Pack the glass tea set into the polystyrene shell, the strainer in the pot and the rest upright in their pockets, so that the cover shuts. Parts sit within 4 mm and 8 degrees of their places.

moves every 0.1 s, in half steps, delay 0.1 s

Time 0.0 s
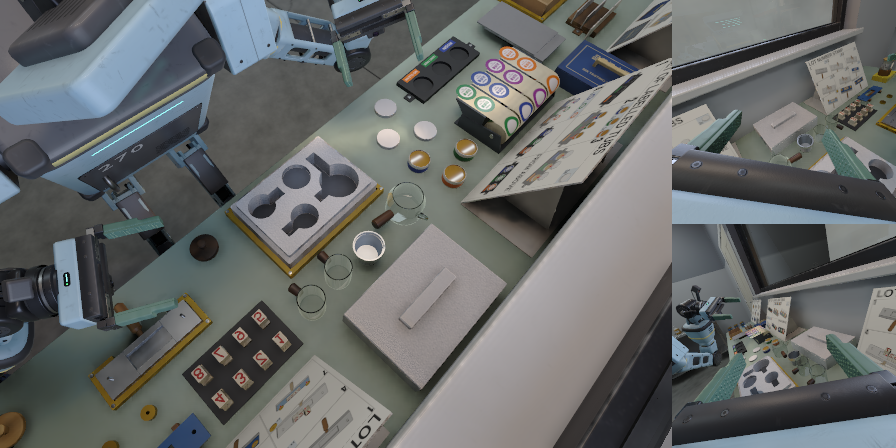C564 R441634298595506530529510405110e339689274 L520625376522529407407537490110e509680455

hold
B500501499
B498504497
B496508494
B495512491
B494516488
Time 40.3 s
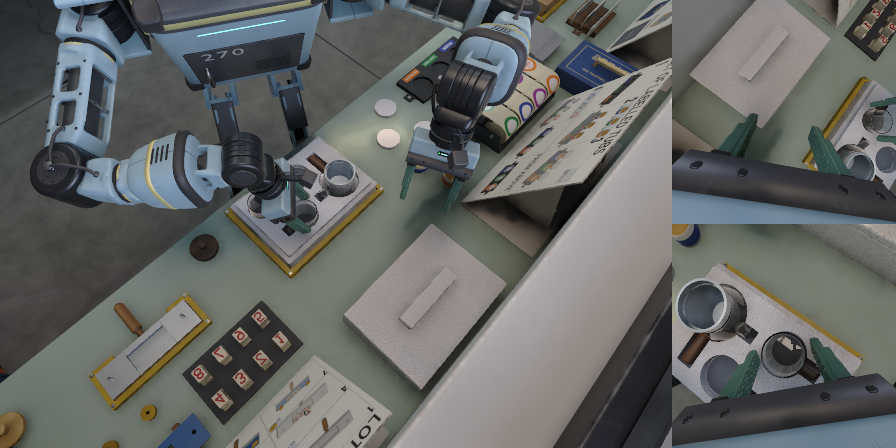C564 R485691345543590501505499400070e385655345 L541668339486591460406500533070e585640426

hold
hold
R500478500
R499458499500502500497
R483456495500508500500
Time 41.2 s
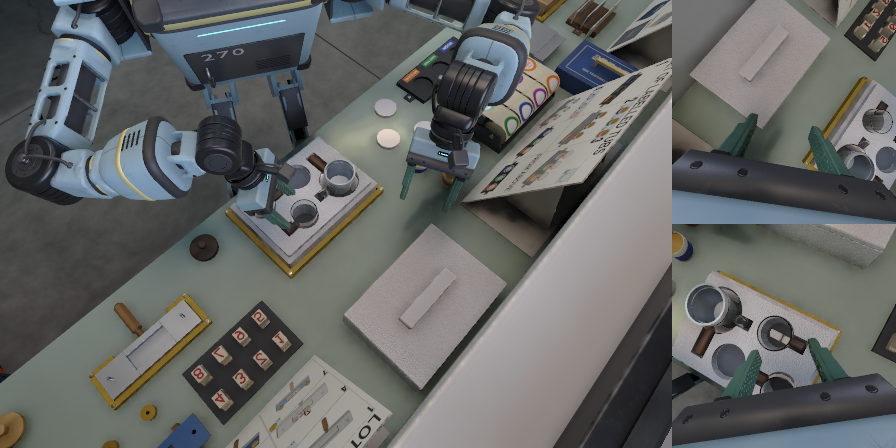C564 R474682342541591494486500401060e378650344 L541668339486591460406500533070e585640426

R383498468502556504495
R378498467502556504500
R380498468502554504496e405484535
R391498474502550504500e419482535
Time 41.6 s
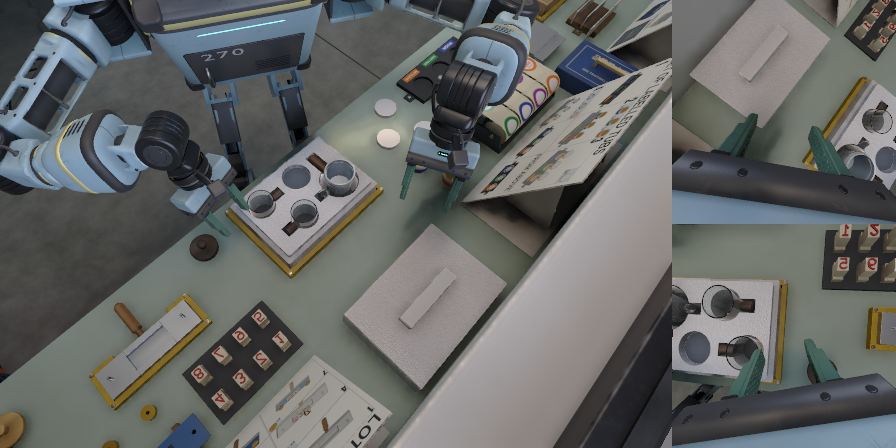C564 R448682336534592479448500415050e357649350 L541668339486591460406500534070e585640426

R408502478502542504500
R438518484503528503500
R466536490501516501500
R486544498
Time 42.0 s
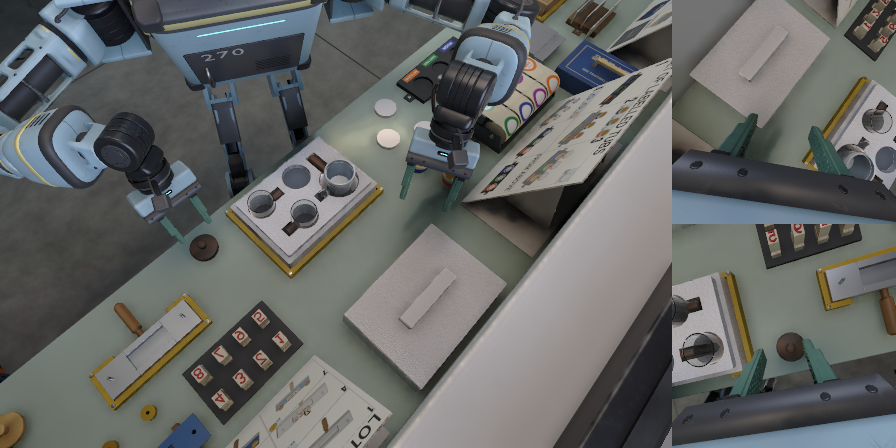C564 R431684332526593473426500432051e342647357 L541668339486591460406500533070e585640426

R497536500
R500520500
hold
hold
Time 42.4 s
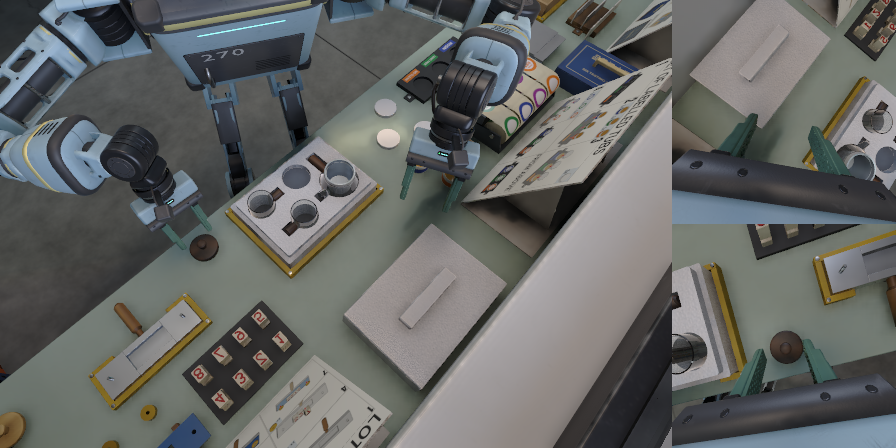C564 R430690331525593472425500433051e340651359 L541668339486591460406500533070e585640426

hold
R500506500500502500497
R501514499
R503524500
R503532500500498500495
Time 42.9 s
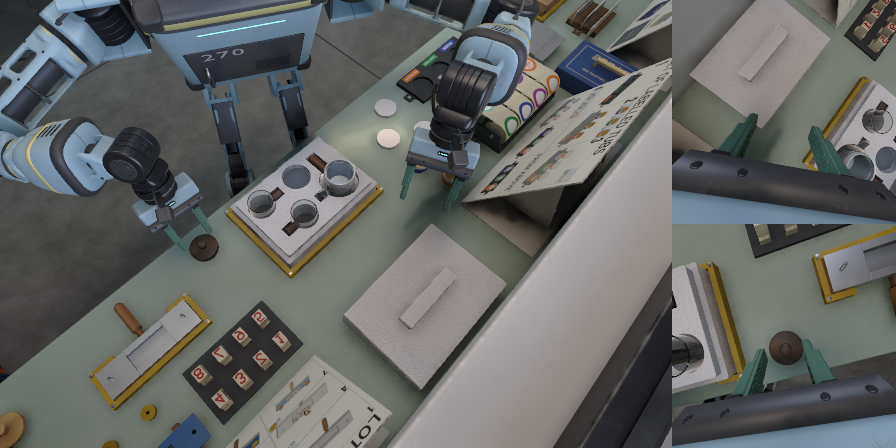C564 R430692331525593472425500434048e340651359 L541668339486591460406500533070e585640426

R501538499
R501536499500500500500
R503528500
R503518500
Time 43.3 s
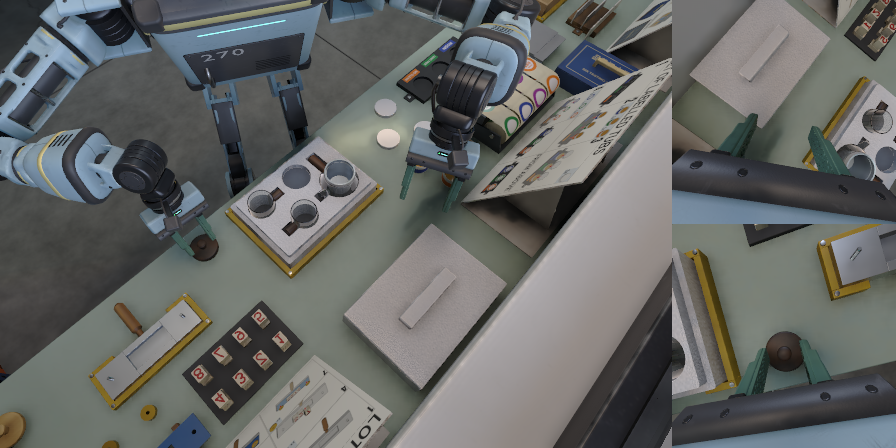C564 R430700331525593472425500434043e341655360 L541668339486591460406500533070e585640426

R500508500
hold
hold
R500500500500500500472
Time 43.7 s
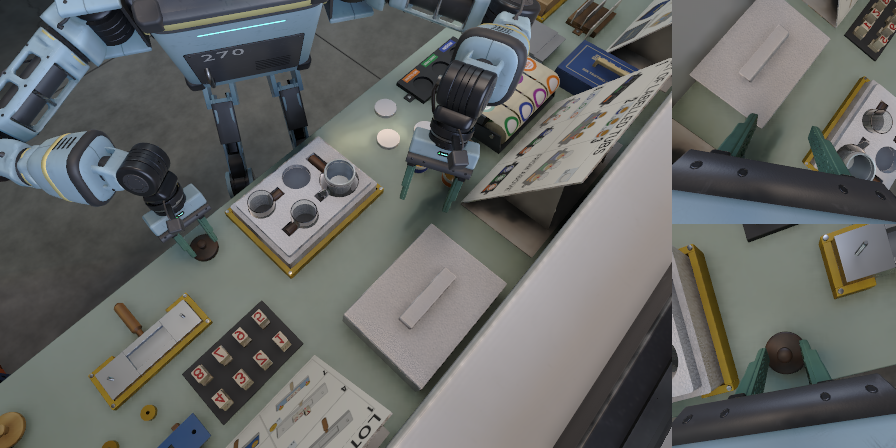C564 R430702331525593472425500434043e341656360 L541668339486591460406500533070e585640426

hold
hold
hold
hold
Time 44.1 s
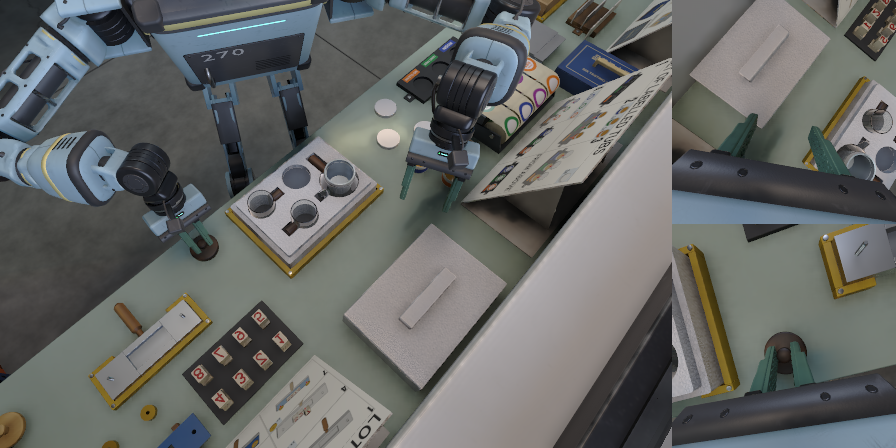C564 R430702331525593472425500434019e341656360 L541668339486591460406500533070e585640426

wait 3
R500490500
R500478500e501484496
R500458500e501474493
R501440499
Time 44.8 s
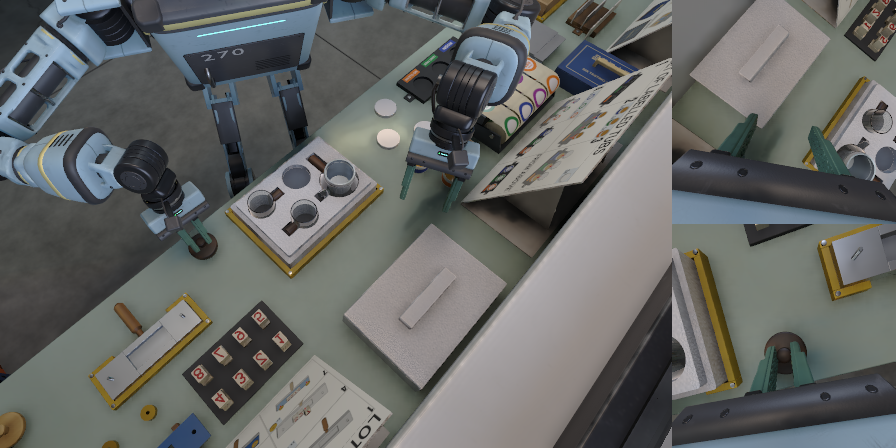C564 R430698331525593472425500434019e341655360 L541668339486591460406500533070e585640426

R506428503
R513426509500496500500
R531438523500488500500
R550456538500482500500
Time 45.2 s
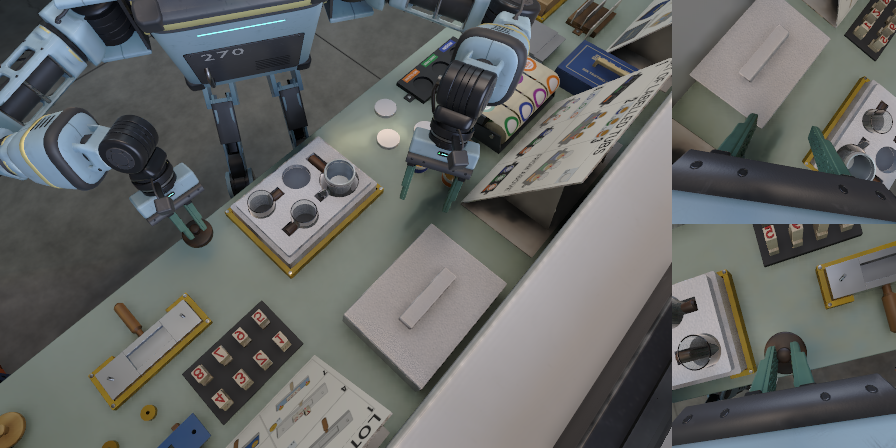C564 R432683332526593472427500432019e342648357 L541668339486591460406500533070e585640426

R572476555500474500500
R588490567500468500500e578498463
R597498575500464500500e590498464
R597500578500464500500
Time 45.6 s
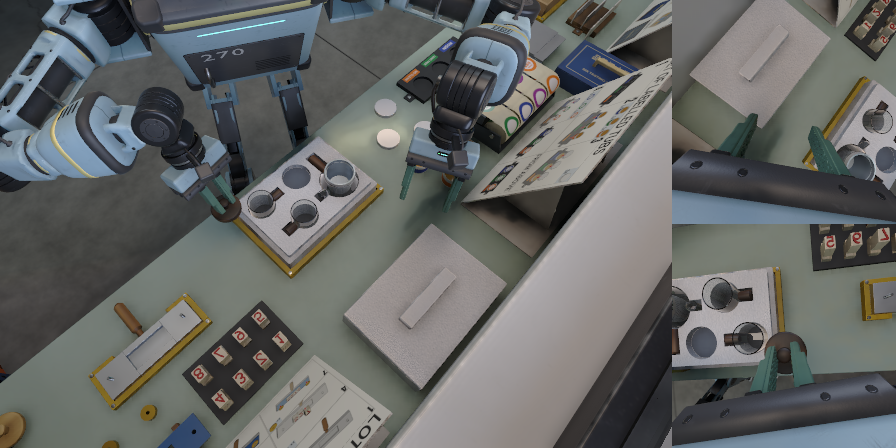C564 R449679345530593478443499418019e355647350 L541669339486591460406500533070e585640426

R595500577501464499500
R594500575501464499500
R585500567501468499500
R572502558500474500500
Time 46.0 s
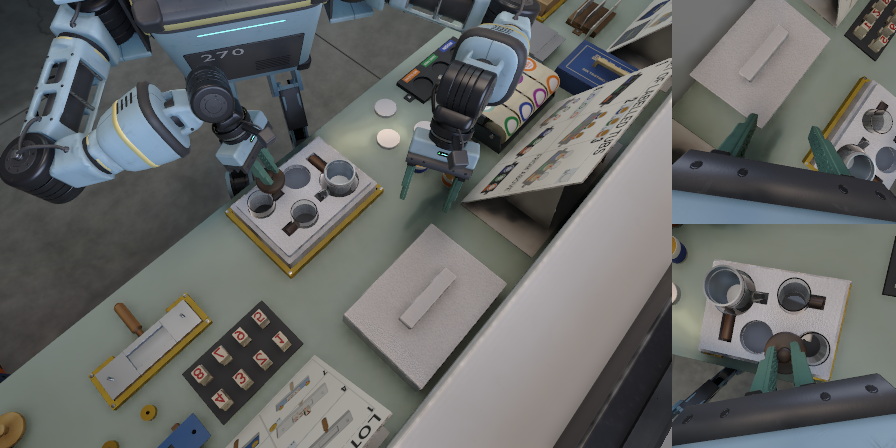C564 R470679362535593487467500406019e378648344 L541668339486591460406500533070e585640426

R550512540500482500500
R529524524500488497500
R512530508
R503528503e496510502
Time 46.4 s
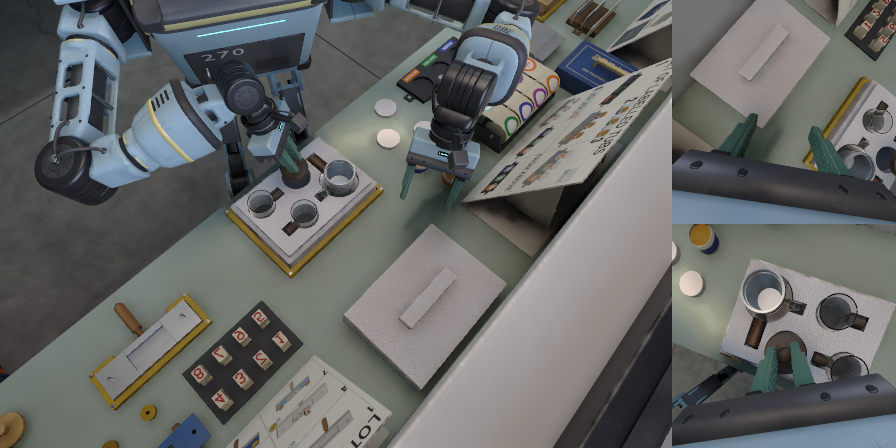C564 R480682369537593492479500402019e391650344 L541668339486591460406500533070e585640426

R500516500
hold
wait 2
R500502500
R500506500
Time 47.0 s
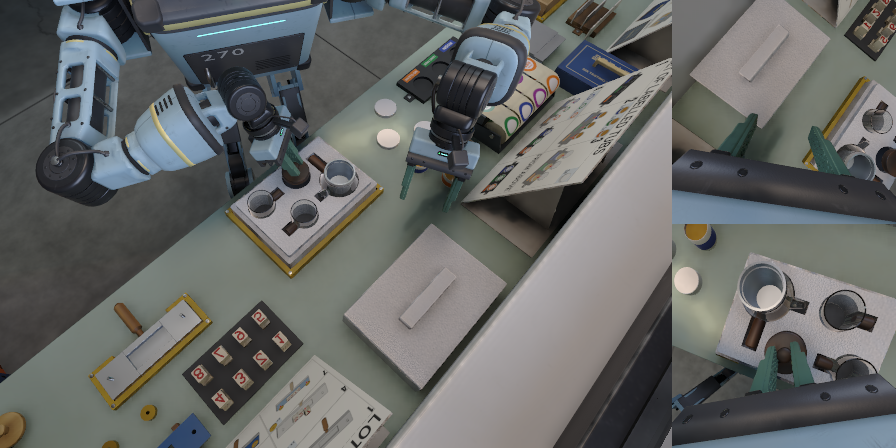C564 R480685370537593492479500402019e390651344 L541668339486591460406500533070e585640426

R500510500
R500514500
R500520500
R500522500
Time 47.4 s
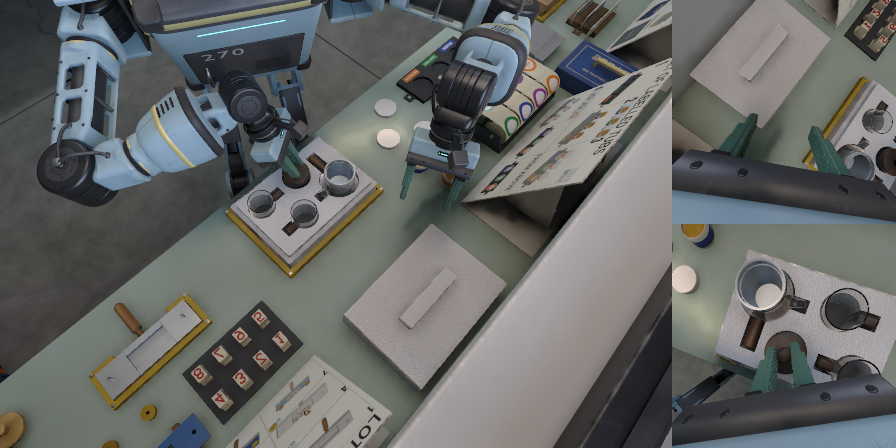C564 R480687370537593492479500402019e390653344 L541668339486591460406500533070e585640426

R500518500
R500510500
R500504500
hold
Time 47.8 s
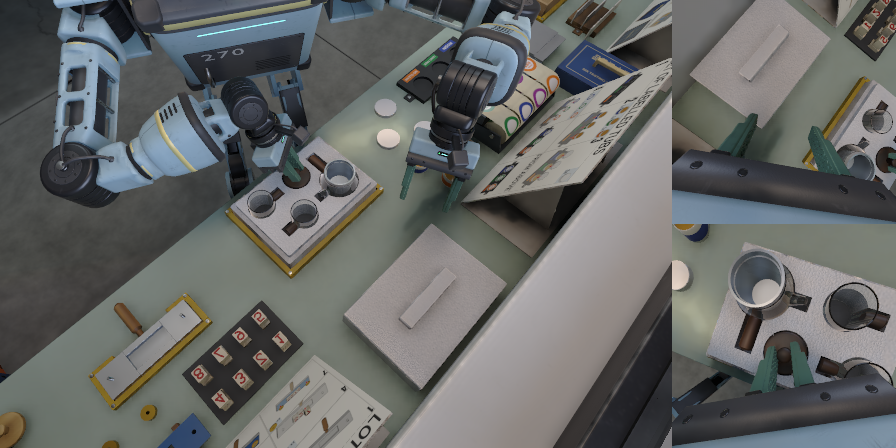C564 R480691369537593492479500402019e390655345 L541668339486591460406500533070e585640426

hold
R499502499500500500515
hold
hold
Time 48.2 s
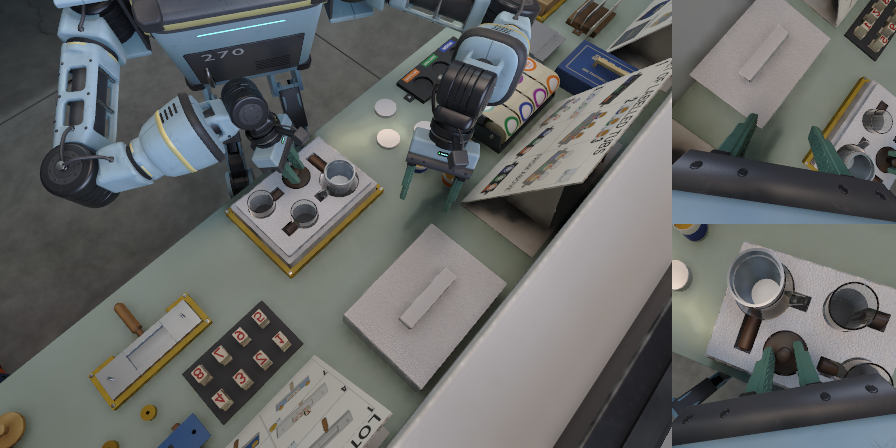C564 R480691369537593492479500402033e389655345 L541668339486591460406500533070e585640426

hold
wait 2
R500480500 L500504489497504500500
R494460497 L499510475496510502497
R481456488500504500500 L499518453493518505500
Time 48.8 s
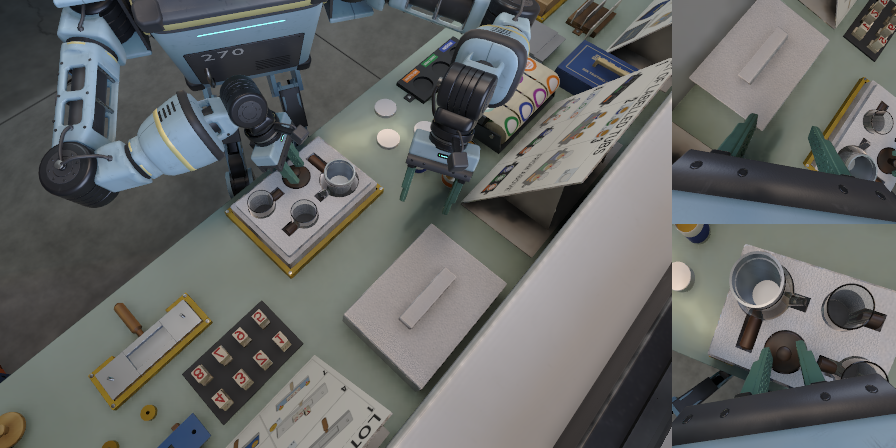C564 R480688369537593492479500402034e389654345 L540669337485590460407500536070e585640425

R462462476500508500500 L498524431489524506500
R436466463499510499500 L496532412486530509500
R416468450499514499500 L496534404483534509496
R403470443500516497500 L498532411485534508500
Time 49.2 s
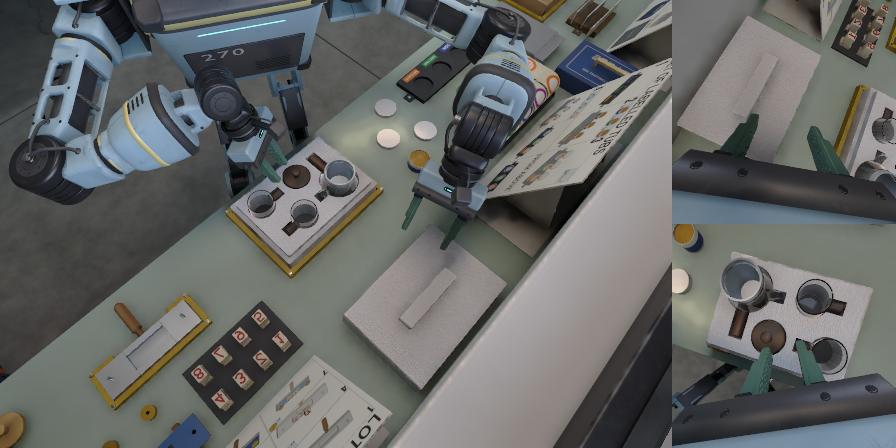C564 R469680363537592489472499404034e381649344 L540675321471586457416498554063e581644418

R398468439500518497500e379478525 L498528422486530506500
R397468441500518497500e381476535 L499518445490520505500
R398468442500518497500e391478544 L500512467493512502500
R406470446499516499500e406482546 L499504486
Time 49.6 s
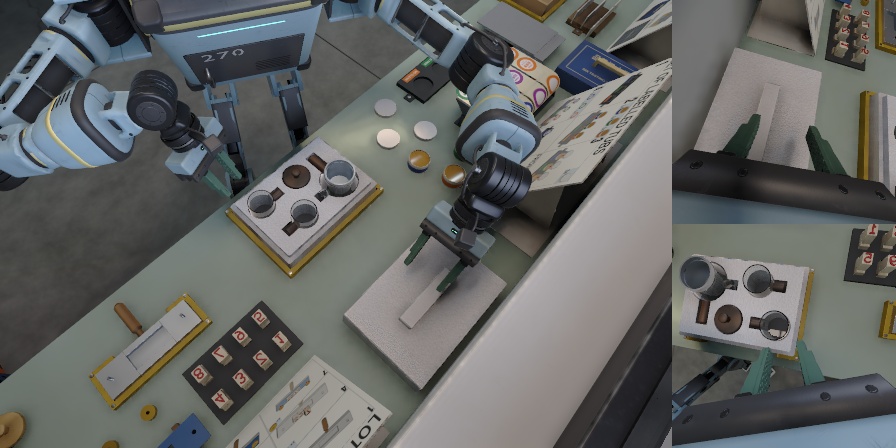C564 R446673350538591484460500408034e355645350 L539680306458581458428499569063e572649406

R420474454499514499500e424484544
R446482467500510500500 L501500499
R468490479500506500500
R485496489
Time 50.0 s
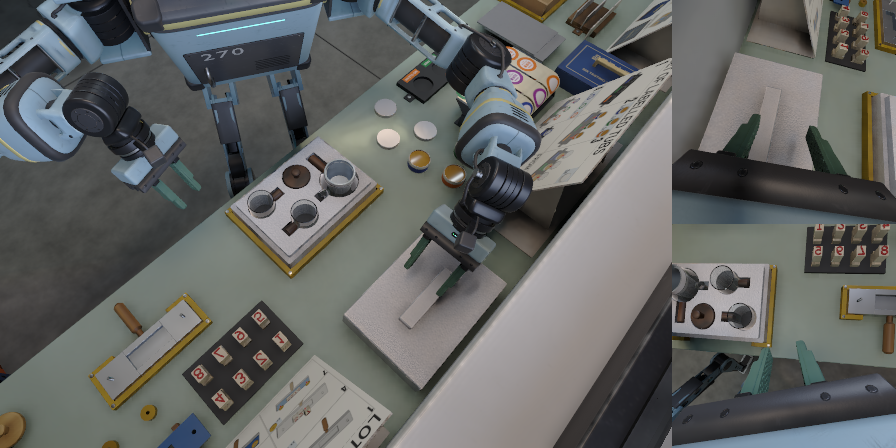C564 R431668342537591480452500412034e338642359 L539680305458580457429500570063e570649405

hold
hold
hold
L501506499
L504514496500500500497
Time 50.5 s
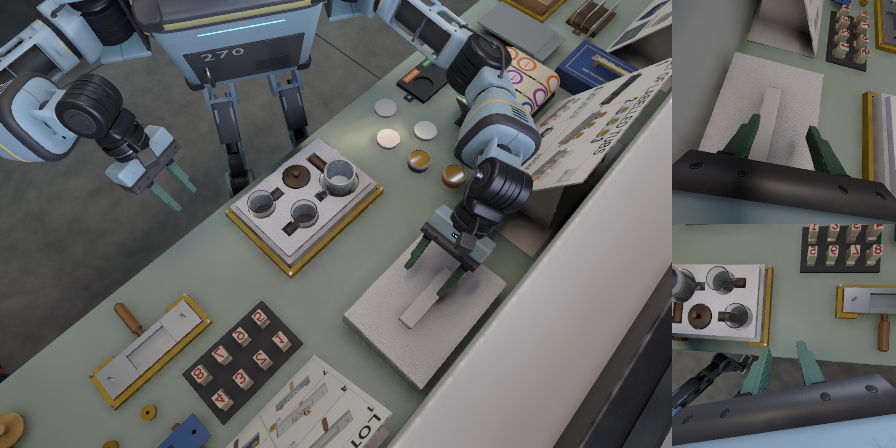C564 R430668341537591479451500413034e337642360 L539681305458580457429500570063e570649405

L509526490
L514534485
L515538484
L514536485500502500500
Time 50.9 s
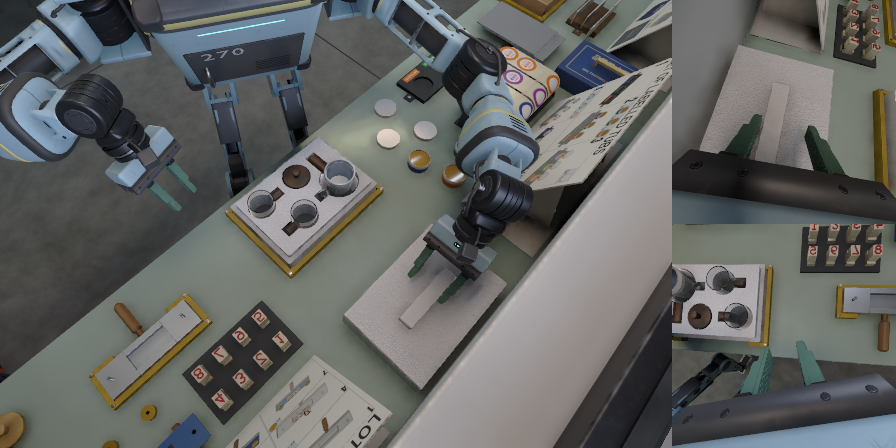C564 R430668341537591479451500413034e337642360 L541687303458580457429500570060e569651404

L511526488
L507516493
L503508497
hold
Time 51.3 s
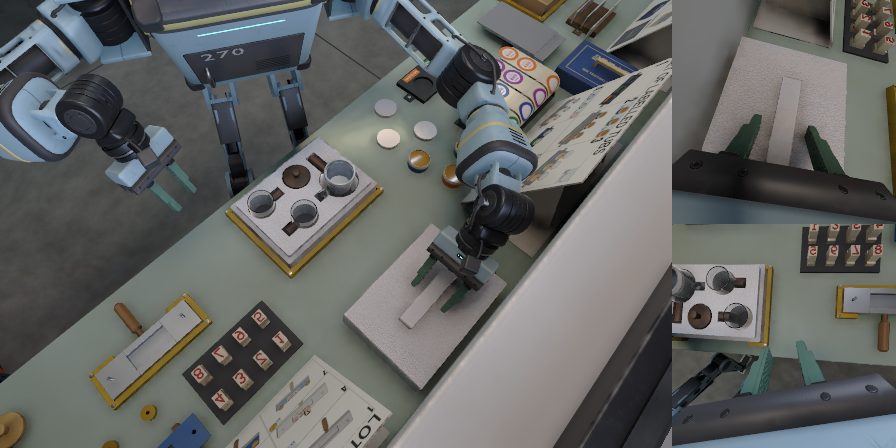C564 R430668341537591479451500413034e337642360 L543692301457580458430500571060e566653401

L500500500
L500500500500500500467
hold
hold
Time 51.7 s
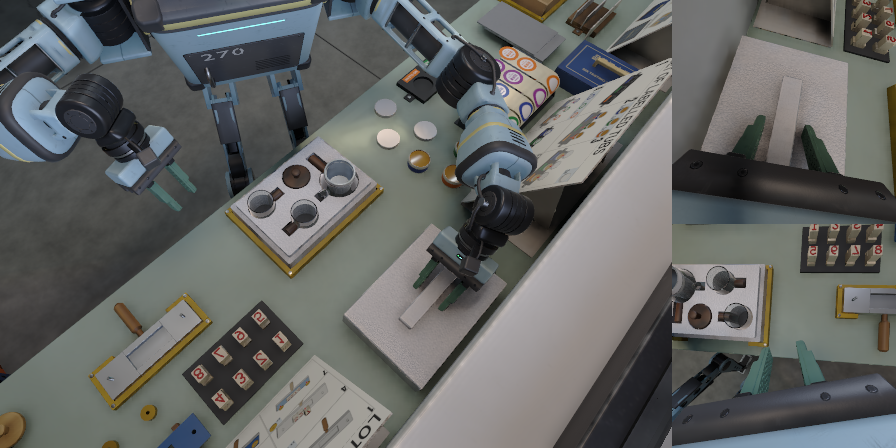C564 R430668341537591479451500413034e337642360 L543692301457580458430500571043e566653401

hold
hold
hold
L496492504
L491482510
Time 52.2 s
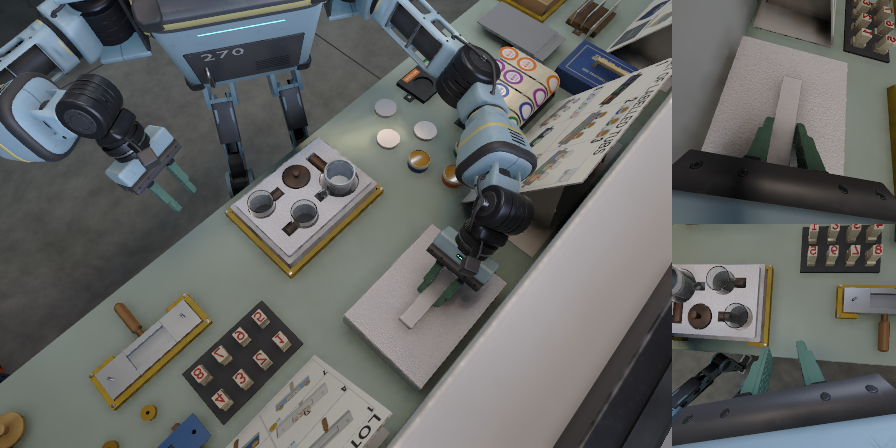C564 R430668341537591479451500413034e337642360 L543692301457580458430500571029e566653401

L484466518
L474452525
L466440531
L462434536
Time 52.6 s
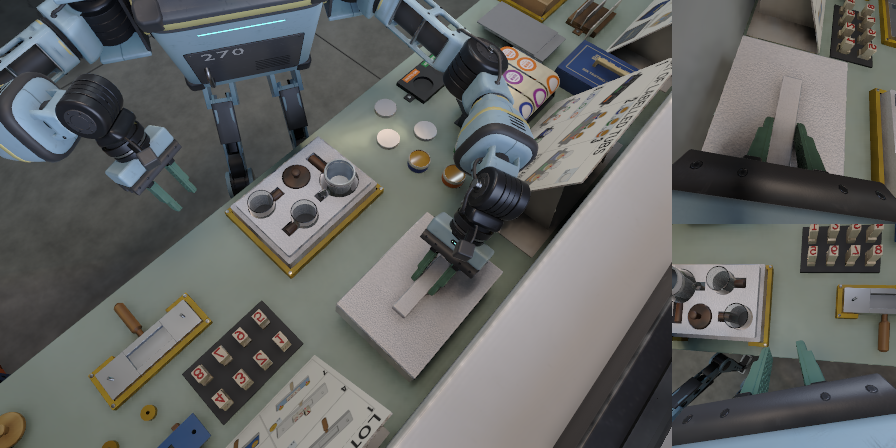C564 R430668341537591479451500413034e337642360 L539684305458580458429500571029e569651404

L459432539
L456438541
L448450550
L438464562
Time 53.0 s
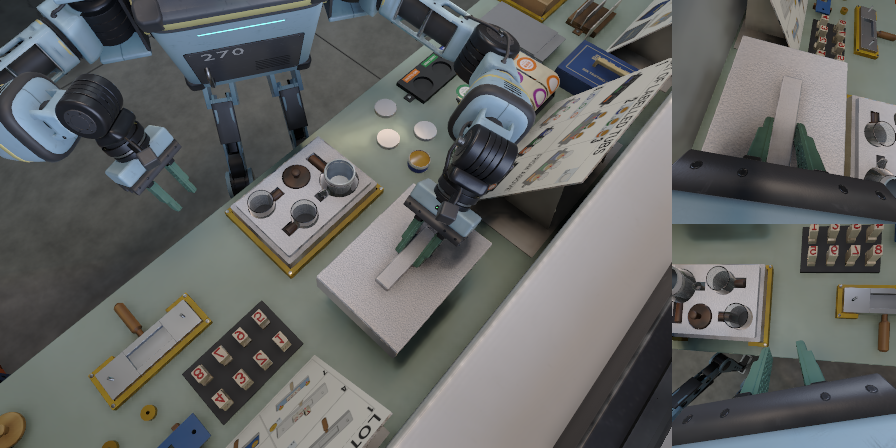C564 R430668341537591479451500413034e337642360 L529669314458580457429501571029e574646409

L425480573e521492527
L416492580e518494525
L410500586501502501500e514498521
R500500500 L410500586
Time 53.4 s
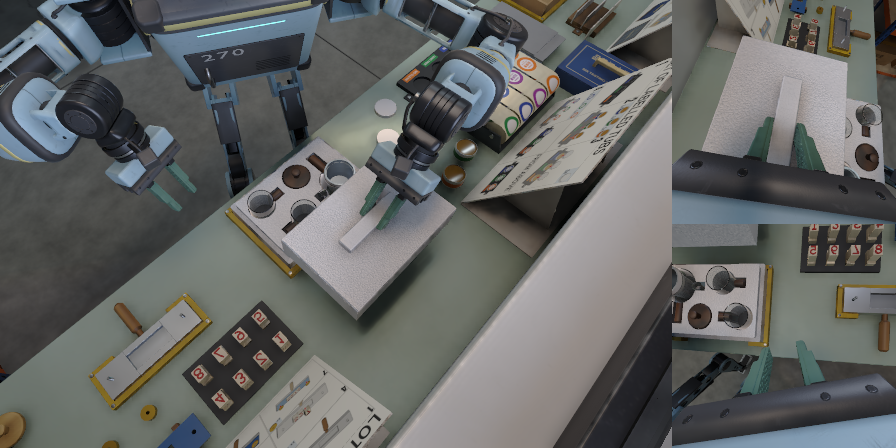C564 R430668341537591479451500413034e337642360 L513666331458580457429501570029e579645414

L410502589
L412502587501500501500
L417500581
L427502571
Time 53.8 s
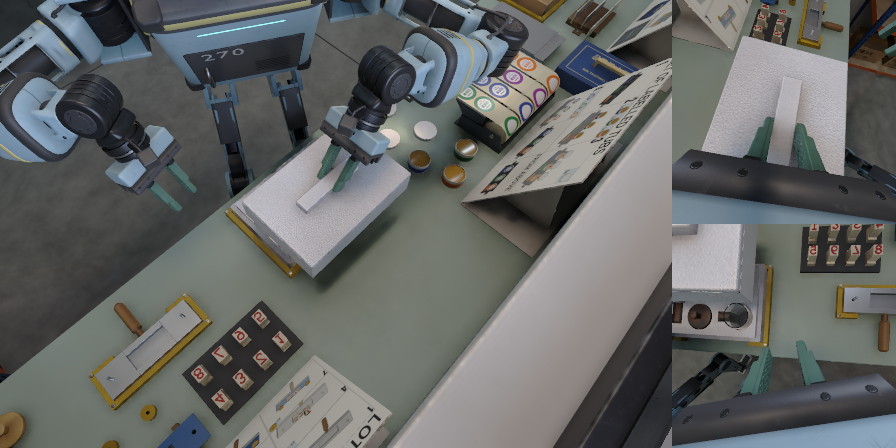C564 R430668341537591479451500413034e337642360 L494666350458580457429501570029e579645415

L446510553
L465518533
L482532516e499510499
L495540506503502500500
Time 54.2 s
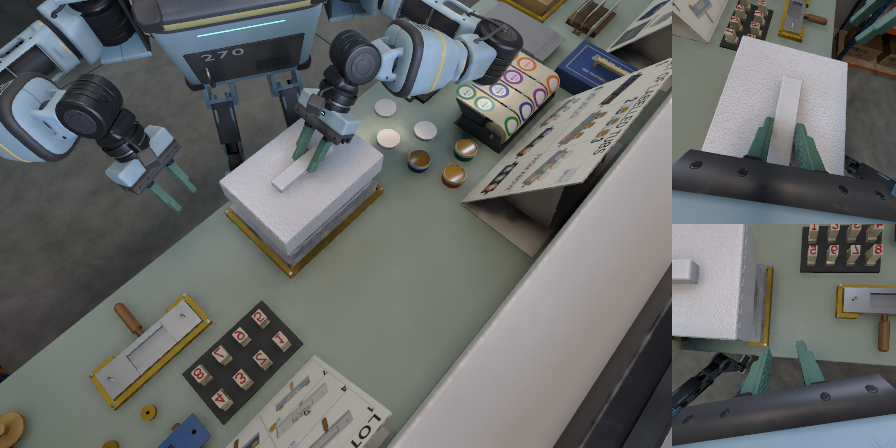C564 R430668341537591479451500413034e337642360 L484669360458580457429501570029e576646411

L500534500
L501522499
L500512500
hold
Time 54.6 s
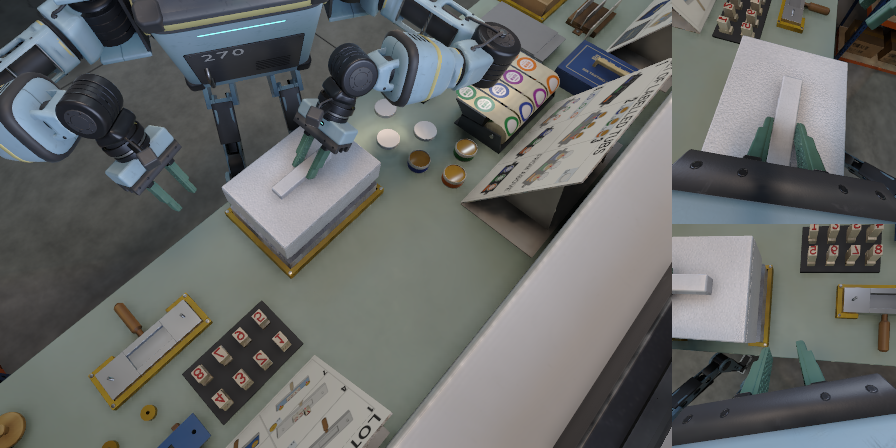C564 R430668341537591479451500413034e337642360 L483675360458580458429500571029e576649412

hold
hold
L501502499499498501500
L503506497
L503510497
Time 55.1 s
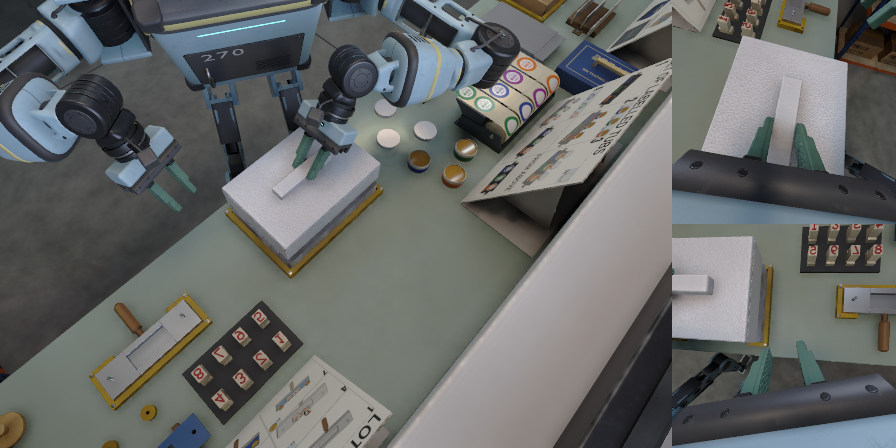C564 R430668341537591479451500413034e337642360 L483676360458580457429500570029e576650413

L501510499
L500510500
L500510500
L500512500
